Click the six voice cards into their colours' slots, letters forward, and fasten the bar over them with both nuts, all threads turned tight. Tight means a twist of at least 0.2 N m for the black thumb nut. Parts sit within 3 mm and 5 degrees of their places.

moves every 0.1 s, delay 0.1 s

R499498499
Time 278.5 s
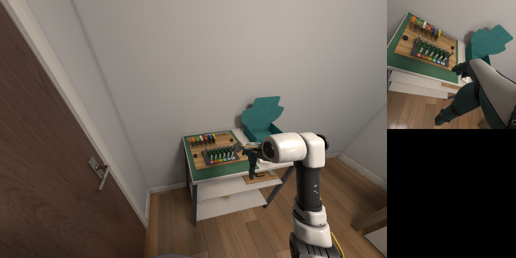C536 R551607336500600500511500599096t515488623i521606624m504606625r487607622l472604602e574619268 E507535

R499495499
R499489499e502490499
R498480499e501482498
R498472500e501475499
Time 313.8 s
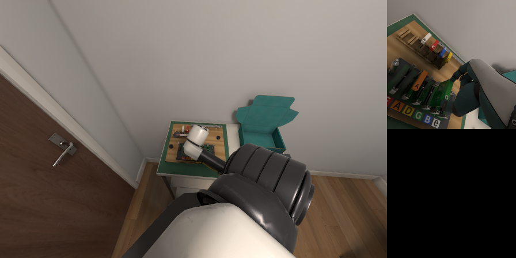C549 R502654359510600500507499600028t515517624i515575625m506545563r490542556l478542551e556624283 E453549

R499504499
R499505499
R499504499
hold
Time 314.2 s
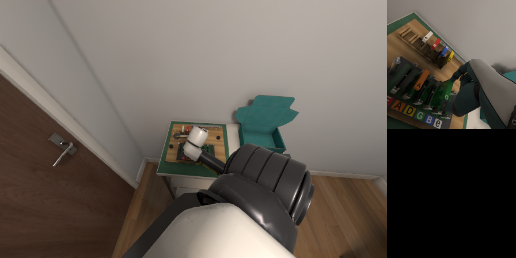C549 R502657359510600500507499600028t515517624i515575625m506545563r490542556l478542551e555625282 E453549

hold
hold
R499502500
R499506500
R499508499
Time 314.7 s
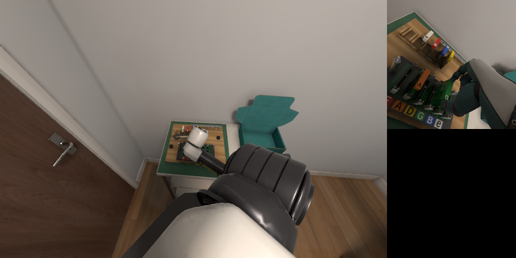C549 R502658359510600500507499600028t515517624i515575625m506545563r490542556l478542551e555625281 E453549

R499508499
R499508500
R499508500
R499507500
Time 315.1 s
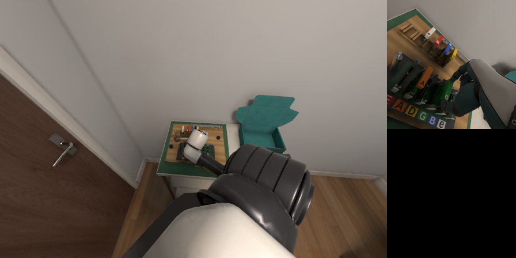C549 R502662359510600500507499600028t515517624i515574625m506545563r490542556l478542551e554626280 E453549

R499509499
R499512500499500500500
R500515500
R501515500
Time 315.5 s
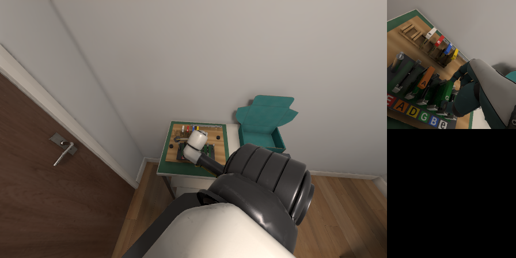C549 R502662361509600501506499600028t513516624i515574625m506545563r490542556l478542551e554626281 E453549

R501515499
hold
hold
R501508499t501508499i501493499
R501502499t501500500i501500500
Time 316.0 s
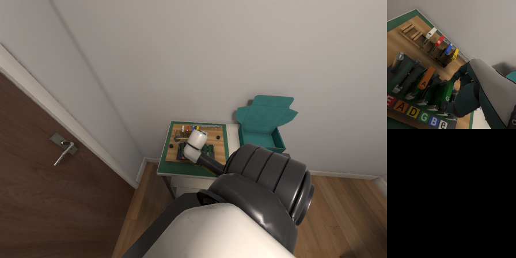C549 R502662361509600500506500600029t513516624i514574625m506545563r490542556l478542551e554626282 E453549

R500499499t500498500i500502500
R500496498t500496500i500505500
R499495497t500495500i500509500m500499503r500499502l500499501
R498493498i500508500m500500506l500500503
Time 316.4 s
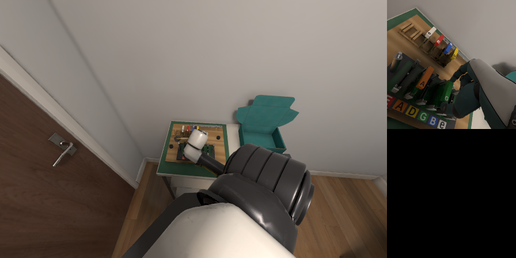C549 R502661359509600500507500600036t514511624i515579625m506544564r490542557l478541551e555625280 E453549

R498484500t501499501i500505501m500500506r500499506l500499504
R496475503500500499500m500500506r500499504
R490474511500500498500t501501500m500499505l501498504
R484480520500500496500m500499504r500500502
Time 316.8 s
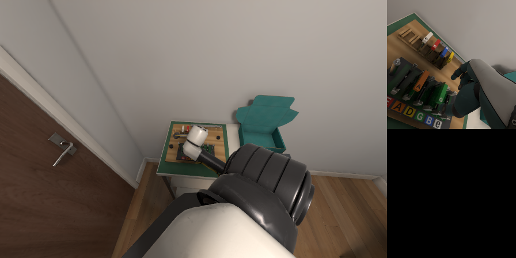C549 R500653361510599500507500600039t515510625i515584626m506544572r490540562l478540556e553625285 E453549

R478489528500500494500l501499503
R475496531500500492500r500500502
R474498531500499492500r500500502
R476499529500499492500r500500502l500500501
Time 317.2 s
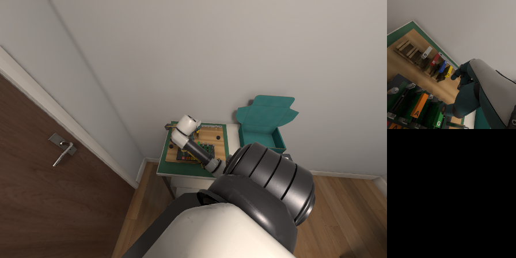C549 R492651373520598499506499600039t515510624i515584626m506543574r490540564l479539559e532629293 E453549

R478499528500500492500
R479499527500500493500
R480499526501500494500
R480499525501499494500
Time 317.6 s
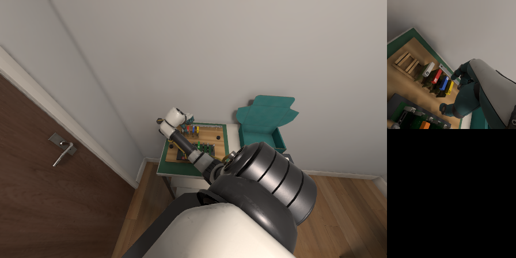C549 R483651385530595499506499600039t515510624i515584626m506543574r490540566l478539560e515626300 E453549

R481502524501499495500
R483507522501500496500
R488513515500500497500
R493516507
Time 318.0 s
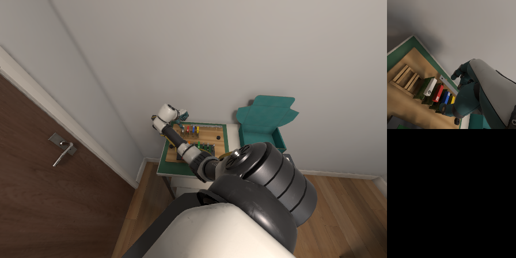C549 R476654394537593499505499600039t515510624i515584626m506543574r490540566l478539560e503621306 E453549

R498510502501500499500
R500502499
hold
hold
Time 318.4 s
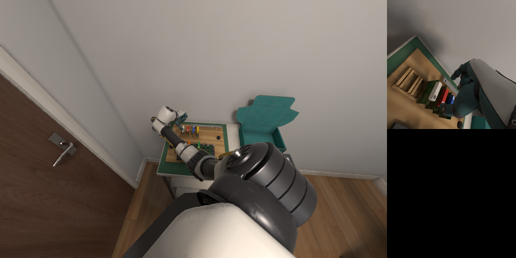C549 R476657395538593499505498600039t515510624i515584626m506543574r490540566l478539560e502621306 E453549

hold
hold
R501498498
hold
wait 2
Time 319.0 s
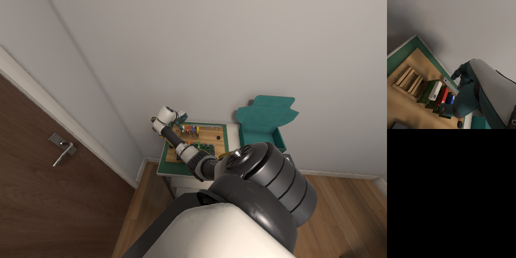C549 R476657395538593500505498600039t515510624i515584626m506543574r490540566l478539560e503621305 E453549

R500508499
R499518499
R499520498
R499516499
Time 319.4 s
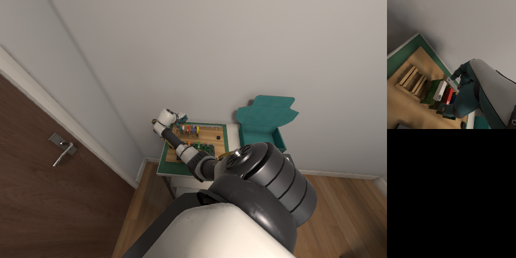C549 R476664395538593499505498600039t515510624i515584626m506543574r490540566l478539560e502621305 E453549

R500509499501500501500
R500502498
hold
hold
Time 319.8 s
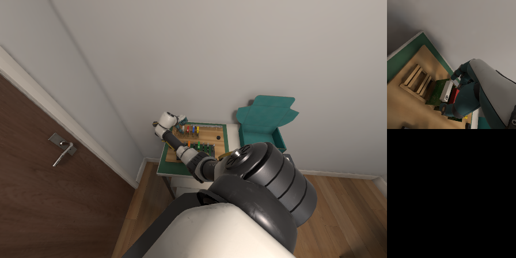C549 R476666395537593500505498600039t515510624i515584626m506543574r490540566l478539560e502622304 E453549

Rt500505500i500496500
R500499499
Rt500505500i500496500
R500498499t500504500i500495500
Rt500504500i500495500
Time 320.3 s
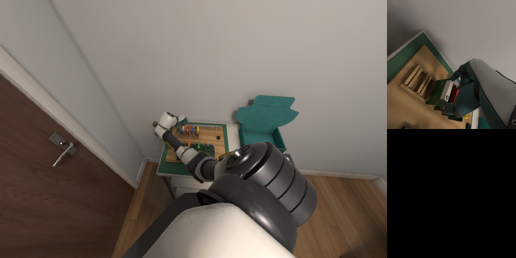C549 R476667395537593500505498600031t515515624i515579626m506543574r490540566l478539560e502622304 E453549

Ri500494499
Ri501496499
R500496499t501508499i501491499m500500498r500500498l501500498
R500486499t501514498i501487498m500500497r500500497
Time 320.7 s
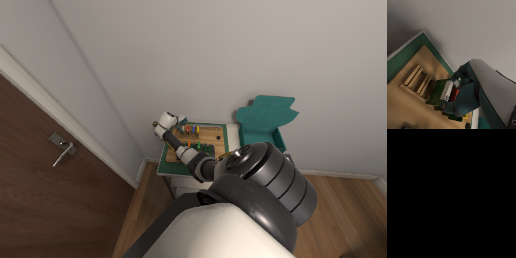C549 R476667395537593500505498600029t515516624i515576625m506543574r490540566l478539560e502622304 E453549

R500474498t501514498i501487498m500500497l501501497
R501461498t501516498i502485498m500500497r500500497
R503454497m500500497r500500497l501501498
R508455492i502485497m500500497l500500498
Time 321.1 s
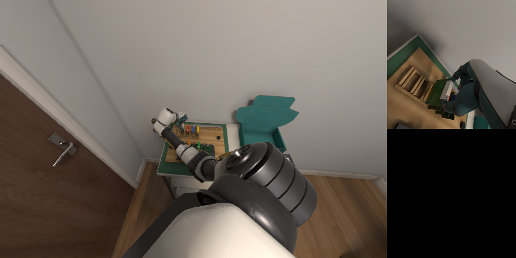C549 R476655395537593500505498600027t515518624i515575626m506543570r490540562l479540556e503621306 E453549

R514464485t501515497m500500497r500501497l500500498
R522476479
R527486474499500501500m500500497r500501497l500501498
R531494471
